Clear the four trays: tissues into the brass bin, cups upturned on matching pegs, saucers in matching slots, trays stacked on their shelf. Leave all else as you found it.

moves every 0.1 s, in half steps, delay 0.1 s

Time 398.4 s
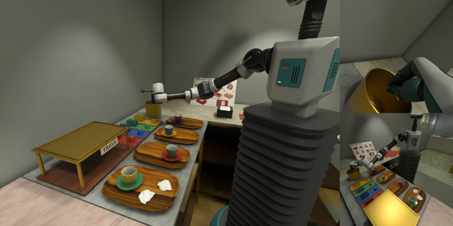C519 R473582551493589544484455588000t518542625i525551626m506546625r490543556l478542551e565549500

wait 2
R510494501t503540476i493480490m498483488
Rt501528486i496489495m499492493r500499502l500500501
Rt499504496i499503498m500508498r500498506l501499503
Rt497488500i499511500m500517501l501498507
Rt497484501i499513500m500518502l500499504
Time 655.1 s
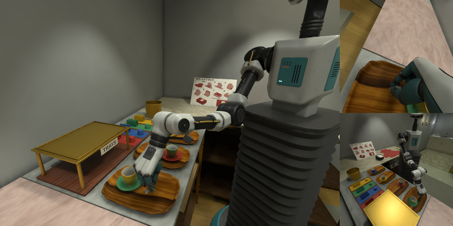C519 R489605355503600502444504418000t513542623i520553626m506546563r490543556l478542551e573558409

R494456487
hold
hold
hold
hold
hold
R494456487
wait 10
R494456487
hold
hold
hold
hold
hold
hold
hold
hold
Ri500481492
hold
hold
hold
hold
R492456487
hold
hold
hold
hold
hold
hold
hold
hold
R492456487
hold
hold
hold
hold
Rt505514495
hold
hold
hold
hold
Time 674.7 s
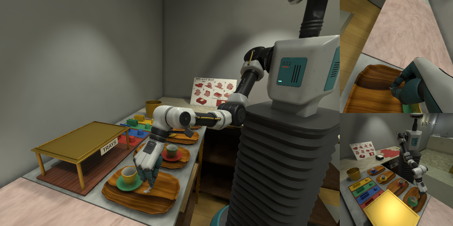C519 R489599354503600502443504418000t511541624i517552626m506545564r490543558l479542552e573558408

R491462491
hold
hold
hold
hold
hold
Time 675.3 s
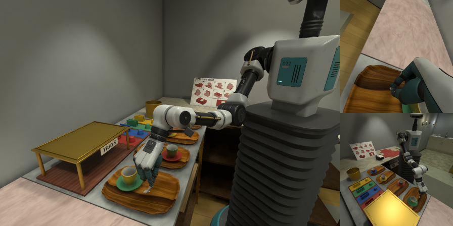C519 R489598354503600502443503418000t512541624i517552626m506545564r490543558l479542552e573558408

hold
hold
hold
hold
hold
hold
hold
R493470493
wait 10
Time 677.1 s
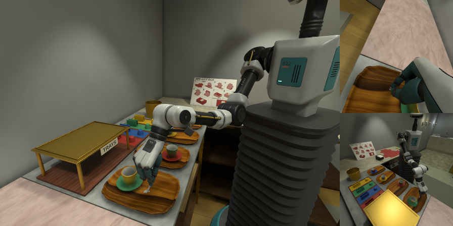C519 R489598354503600502443503418000t512541624i517552626m506545564r490543558l479542552e573557408

hold
hold
hold
R493470493
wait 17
R493470493
hold
hold
hold
hold
hold
hold
hold
hold
R493468493
hold
hold
hold
hold
R491462495497502506500
R492456497
R492454499
hold
hold
hold
hold
R492454497497504506500
hold
hold
R490454497
hold
R490452497
hold
hold
hold
hold
hold
R490452497
hold
hold
hold
R490452497
hold
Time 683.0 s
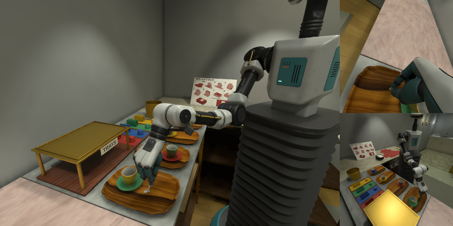C519 R489597354503600502443503418000t512541624i517553626m506545564r490543558l479542552e573557408

hold
R488454498
R488454498
hold
hold
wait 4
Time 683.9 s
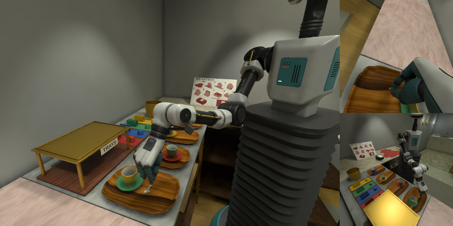C519 R490596354504600502442504419000t512541624i517553626m506545564r490543558l479542552e573557408

R488456498
hold
hold
R488456498
hold
hold
hold
hold
hold
R488454498
hold
hold
hold
hold
hold
hold
R486454500
hold
hold
hold
hold
hold
hold
R486454500
hold
hold
R486452500
hold
hold
hold
hold
hold
hold
hold
R486452502
hold
hold
hold
R486450502
R486450502495502509500
hold
hold
R486454500
R486456500
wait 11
R486454500
hold
hold
hold
hold
hold
hold
hold
hold
hold
R484454500
hold
R484452500
hold
hold
hold
hold
hold
hold
hold
hold
hold
hold
R484450500
hold
hold
hold
hold
hold
hold
hold
R482450500
hold
hold
hold
R482448502
hold
hold
hold
hold
hold
hold
hold
hold
hold
R482446502
hold
hold
hold
hold
hold
hold
R482446504
hold
hold
hold
R482444504
hold
hold
hold
R506498501500500500500
hold
hold
hold
hold
R498482500499500504500
R490468499497502506500
R488466498497502508500
hold
hold
hold
hold
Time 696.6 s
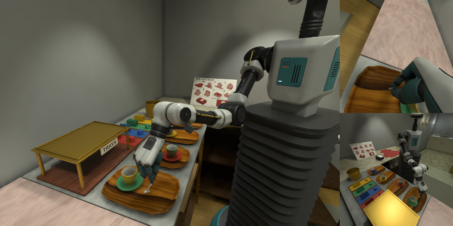C519 R490596354504600502442504419000t513541624i517552626m506545565r490543558l479542552e573557408

R488466498
hold
hold
hold
hold
hold
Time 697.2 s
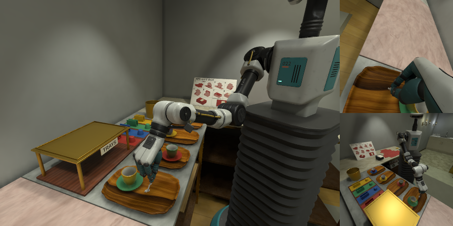C519 R489595355504600502441504419000t513541624i517552626m506545564r490543558l479542552e573557408

R492472497497500506500
hold
hold
hold
hold
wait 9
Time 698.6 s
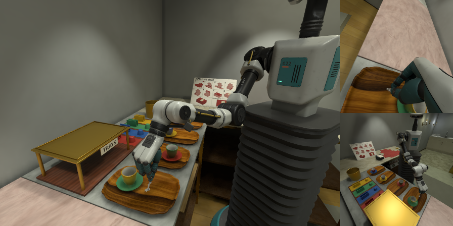C519 R488594355502600501441502419000t513541624i517551626m506545564r490543558l479542552e573557408

hold
hold
hold
hold
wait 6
R500476502
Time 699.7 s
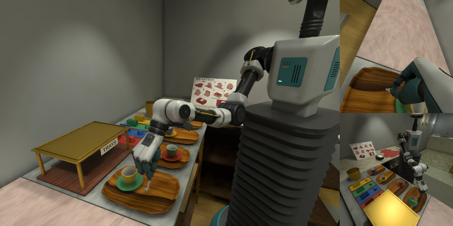C519 R488593355502600501441502419000t513541624i517551626m506545564r490543558l479542552e573557408

R501466506500502502500
R499464508
hold
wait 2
R497464506
R497464506
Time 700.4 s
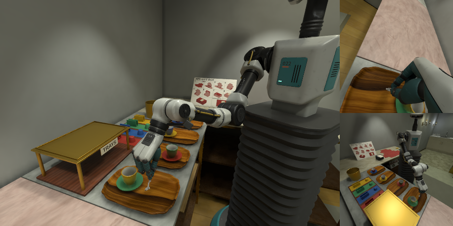C519 R488593355503600501441503419000t513541624i517552626m506545564r490543558l479542552e573557408

R497464504499502504500
hold
R495464505
hold
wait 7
R492466501
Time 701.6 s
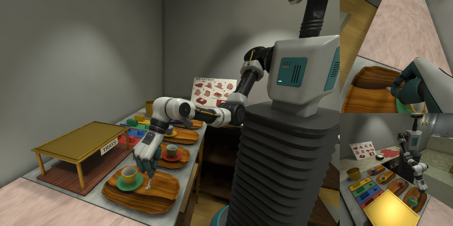C519 R489592356504600502440504420000t513541624i517552626m506545565r490543558l479542552e573557408

hold
R492468501
R492468501497502506500
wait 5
R492470499
hold
hold
hold
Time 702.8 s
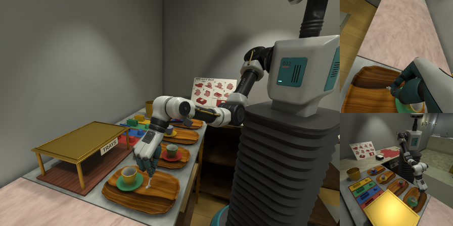C519 R489591356504600502440504420000t513541624i517551626m506545565r490543558l479542552e573557408

hold
R494472499
R494472499
R494472499
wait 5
R494472501499502504500
R494470503
R494470503
R494470503
